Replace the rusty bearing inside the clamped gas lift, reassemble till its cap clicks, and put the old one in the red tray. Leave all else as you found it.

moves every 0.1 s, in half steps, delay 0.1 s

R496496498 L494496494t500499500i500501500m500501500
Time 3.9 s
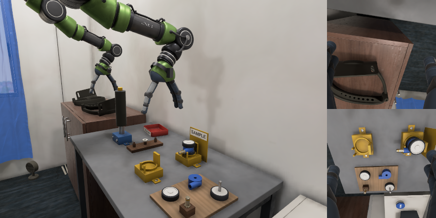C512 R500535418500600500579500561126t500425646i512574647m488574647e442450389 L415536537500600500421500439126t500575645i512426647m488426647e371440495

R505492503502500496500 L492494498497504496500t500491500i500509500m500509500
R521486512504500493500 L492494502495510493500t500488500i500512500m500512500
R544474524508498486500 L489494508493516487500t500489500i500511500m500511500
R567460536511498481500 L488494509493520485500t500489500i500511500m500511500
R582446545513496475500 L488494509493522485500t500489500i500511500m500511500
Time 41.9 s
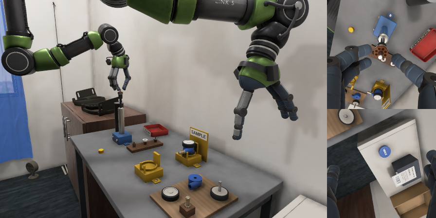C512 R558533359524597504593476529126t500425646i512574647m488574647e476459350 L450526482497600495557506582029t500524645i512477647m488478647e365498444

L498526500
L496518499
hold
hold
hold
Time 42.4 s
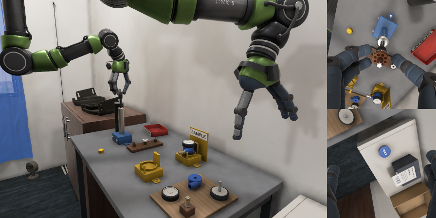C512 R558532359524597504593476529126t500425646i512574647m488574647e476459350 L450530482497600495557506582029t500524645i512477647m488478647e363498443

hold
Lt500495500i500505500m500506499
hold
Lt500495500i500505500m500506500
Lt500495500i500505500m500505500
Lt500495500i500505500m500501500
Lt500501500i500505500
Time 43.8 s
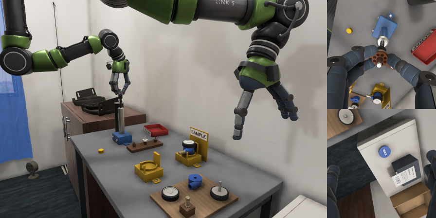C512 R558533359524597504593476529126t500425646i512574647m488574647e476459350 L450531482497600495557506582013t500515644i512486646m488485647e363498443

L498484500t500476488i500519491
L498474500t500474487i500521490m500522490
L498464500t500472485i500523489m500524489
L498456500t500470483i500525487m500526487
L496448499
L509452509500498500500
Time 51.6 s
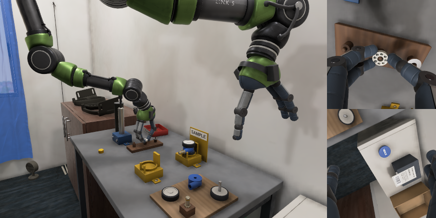C512 R558533359524597504593476529126t500425646i512574647m488574647e476459350 L480582464496600497576505565013t500516645i512486647m488484646e387497447

L498482500i500513495m500514495
L498462502t500485494
L496426501500496500500i500512496
L494394503500492500500
L489370505500488500500
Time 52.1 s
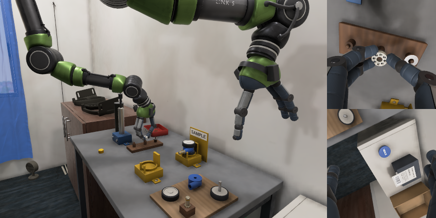C512 R558533359524597504593476529126t500425646i512574647m488574647e476459350 L480575464496600497575505566013t500515644i512487646m488484647e384497447

L483362508500488500500
L476358513500486500500
L469358518498486502500
L460362523498486502500
L454366528500486502500
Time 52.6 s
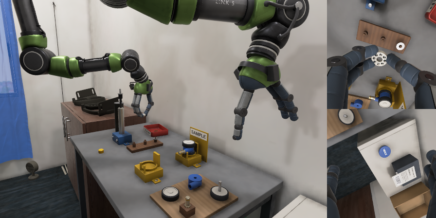C512 R558533359523597504593476529126t500425646i512574647m488574647e476459350 L477550466497600497570504572013t500515644i512487647m488484647e380498446

L441374534500486500500
L428384540500486502500i500512495m500515494
L410406550500486502500
L401430555500486502500
L403462555500488502500
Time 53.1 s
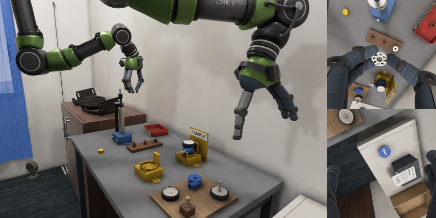C512 R558533359523597504593476529126t500425646i512574647m488574647e476459350 L463524474497600496561505579012t500515644i512487646m488484647e373498446

L414486549500490500500
L441508534
L467518518
L487518506
hold
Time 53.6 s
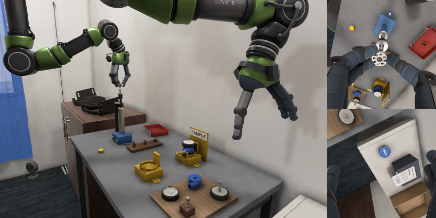C512 R558532359524597504593476529126t500425646i512574647m488574647e476459350 L450522482498600495557505582012t500515644i512487646m488484647e366498444

hold
L498500500502500500500
hold
hold
hold
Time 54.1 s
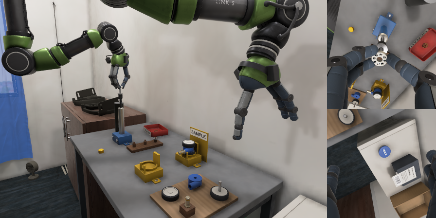C512 R558533359524597504593476529126t500425646i512574647m488574647e476459350 L450523482497600496557505582012t500515644i512487646m488484647e365498444

L500502500
L500504500
L500508500
L498508500
L498510500
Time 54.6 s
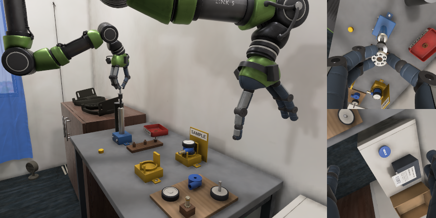C512 R558533359524597504593476529126t500425646i512574647m488574647e476459350 L450524482497600496557505582012t500515644i512487646m488484647e365498444

L496510499t500489496i500509496m500512495
L496506499t500496499i500503499m500504499
L498502500t500501500i500499500m500499500
Lt500502500i500498500m500498500
Lt500503500i500497500m500497500
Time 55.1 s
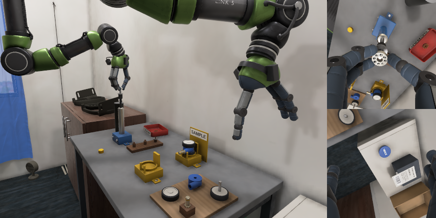C512 R558533359524597504593476529126t500425646i512574647m488574647e476459350 L450525482497600496557505582016t500517645i512485646m488483647e364498444

Lt500504500i500496500m500496500
L498504500t500511500i500486500m500489500
L496520499i500485500m500491500
L496544497502500498500i500491500m500494500
L494574497505500497500i500498500
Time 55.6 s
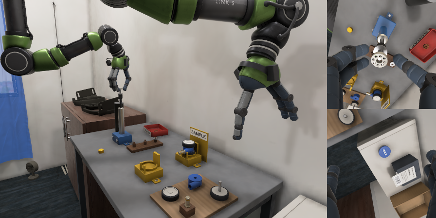C512 R558533359524597504593476529126t500425646i512574647m488574647e476459350 L450527482497600496557505582038t500527645i512471647m488473647e364498444

L495598495505500497500
L495600495505500495500
L496588497505500497500i500501500
L498568498
L496554497502500498500
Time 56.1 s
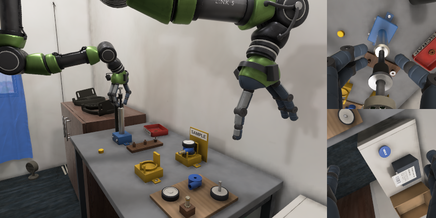C512 R558533359524597504593476529126t500425646i512574647m488574647e476459350 L450545481499600499557501582040t500529645i512471647m488472647e358498442

L496544497
L496538499
L496534499
L496528499
hold
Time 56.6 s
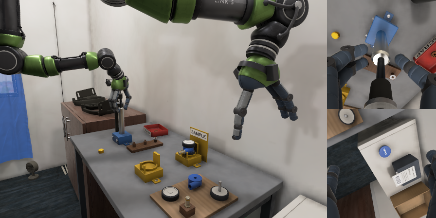C512 R557532359524597504593476529126t500425646i512574647m488574647e476459350 L450550481501600500557499582040t500529645i512472647m488472647e357498442

hold
L494508499
L494486499
L494452499
L496416499t500497501i500504500m500505500
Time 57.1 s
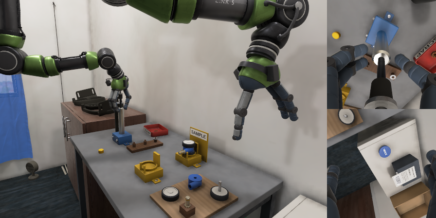C512 R558533359524597504593476529126t500425646i512574647m488574647e477459350 L450549481500600500557500582040t500529645i512472647m488472647e357498442

L496388499t500496501i500505500
L496378497t500496500i500505500m500505500
L496384499t500497499m500503499
L500396502t500491497i500507498m500507498
L512424518t500497499i500502499m500503499
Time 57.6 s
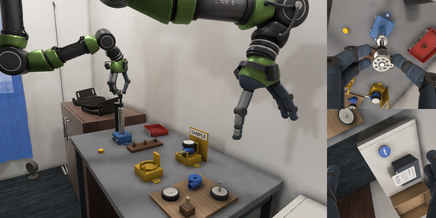C512 R558532359524597504593476529126t500425646i512574647m488574647e476459350 L450528481500600500557500582029t500524645i512477646m488478646e360498442

L520456531t500493498i500505499m500506499
L518484531t500504502i500497501m500497501
L509504519
L501512508
L498514502
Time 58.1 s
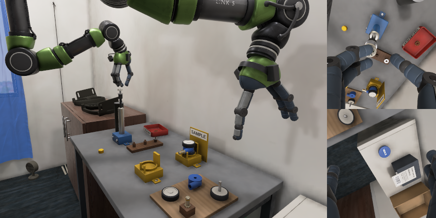C512 R558533359524597504593476529126t500425646i512574647m488574647e476459350 L453522486500600500557501582027t500523645i512478646m488479646e367498445

L498518500
L498520500
L498524500
L498528500
L498534500m500499501
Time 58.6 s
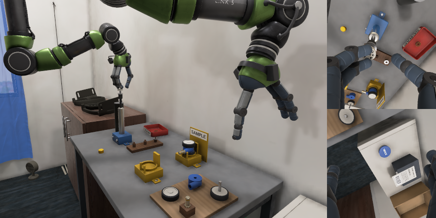C512 R558532359524597504593476529126t500425646i512574647m488574647e476459350 L453524485500600500557500582028t500524646i512478645m488479645e367498444

L500540502i500499502m500498502
L500544502i500498503
L500544502i500497503m500496503
L498538502
L498534502i500496503m500495503
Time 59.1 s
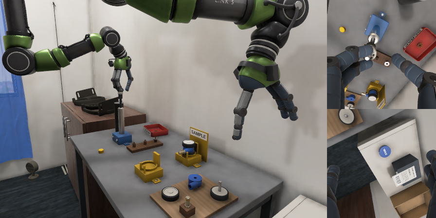C512 R557532359524597504593476529126t500425646i512574647m488574647e477459350 L453527485500600499557501582027t500524646i512480645m488480645e366498444

Lm500495504
Li500495504m500494504
Li500494505m500493505
Lm500492505
L498534502i500493505
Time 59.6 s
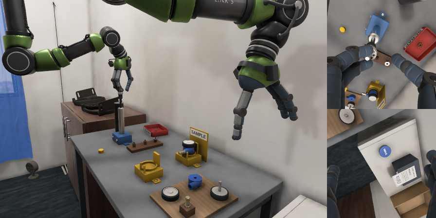C512 R557532358524597504593476529126t500425646i512574647m488574647e477458350 L453527485499600499557501582027t500524646i512480645m488480645e366498444

Lm500492505
L498526502m500491505
L498510502i500492504m500491504
L498492502m500490504
L496472499i500492503m500490503
L507458493502500498500t500499500
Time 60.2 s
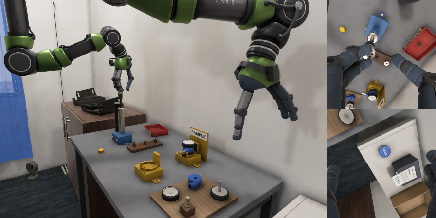C512 R558533359523597504593476529126t500425646i512574647m488574647e477459350 L454526486499600499557502582030t500524646i512476648m488476648e367499444

L531456482502502498500i500497501m500500499
L560474472500506498500i500501500m500506498
L588504466500508500500i500505498m500507498
L598538463498510502500i500506497m500505498
L600568464498510502500
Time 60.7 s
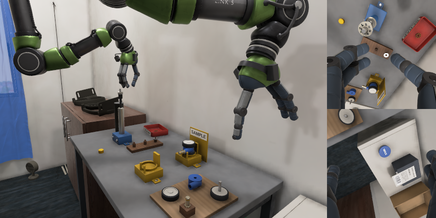C512 R558532359524597504593476529126t500425646i512574647m488574647e476459350 L466523481499600499560501580029t500523646i512476648m488477647e377498447

L590590466498510500500
L577604468498512500500
L562614472498512500500
L556620478498512500500
L547626480498510500500
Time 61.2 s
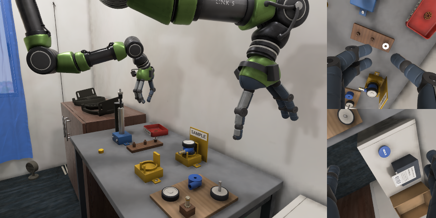C512 R558532359524597504593476529126t500425646i512574647m488574647e476460350 L481541475497600498566503575028t500523646i512478647m488478647e385497448

L545630482498510498500
L538632485498510498500
L534630487498512500500
L526618489498510500500
L517594492498508500500
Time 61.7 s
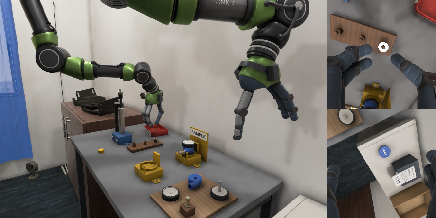C512 R558533359524597504593476529126t500425646i512574647m488574647e476460350 L490570472496600497571505570028t500523646i512478647m488478647e395495449

L509564495
L505534497
L500514498500502498500
hold
hold
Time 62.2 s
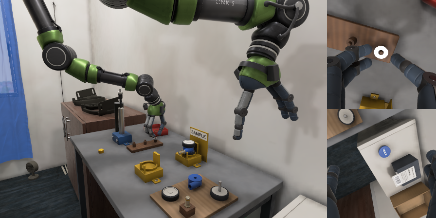C512 R558533359524597504593476529126t500425646i512574647m488574647e476460350 L492578471497600497573505568028t500523646i512478647m488478647e399493449

hold
L498508502
L498518502
L498526502
L498524500
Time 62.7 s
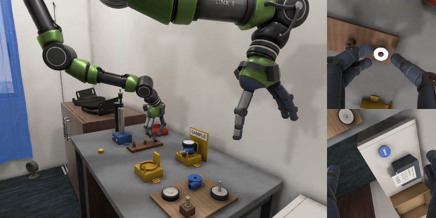C512 R558533359524597504593476529126t500425646i512574647m488574647e476460350 L492580471497600497573504568028t500523646i512478647m488478647e399493449

L498516500
hold
L498502500
Lt500495500i500505500m500504500
Li500506500m500505500
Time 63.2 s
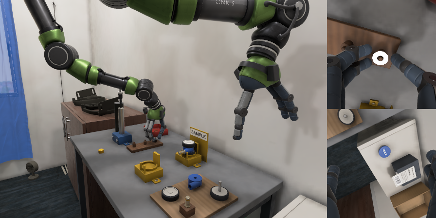C512 R558533359524597504593476529126t500425646i512574647m488574647e476460350 L492583471497600497573504568026t500522646i512478647m488479647e401493450

Lt500494500i500506500m500505500
Lt500494500i500506500m500505500
Lt500499500i500506500m500505500
Lt500498499i500502499m500502499
Lt500494497i500504498m500503498
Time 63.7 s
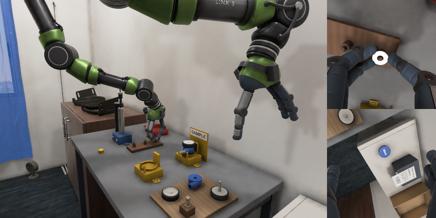C512 R558533359524597504593476529126t500425646i512574647m488574647e476460350 L492583471497600497573504568016t500518646i512485648m488484647e401493450

Lt500490496i500505497m500505498
L498496500
L498478500i500506498m500506498
L496456501t500493498
L487420504500496500500
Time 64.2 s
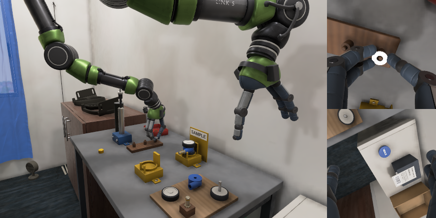C512 R558533359524597504593476529126t500425646i512574647m488574647e476460350 L492580471497600497573504568015t500516645i512484647m488483647e400493449

L475392507500492500500
L462372509500490500500
L456364510500490500500
L450362511500488500500
L446362513500488502500
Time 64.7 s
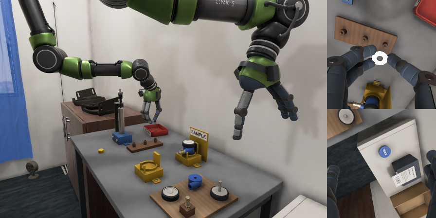C512 R558533359523597504593476529126t500425646i512574647m488574647e476460350 L486559473498600497570504572015t500516645i512484647m488484646e391496448

L439364516500488502500
L431368519500488502500
L421374519500488502500
L410384522500488502500
L397402526500488502500
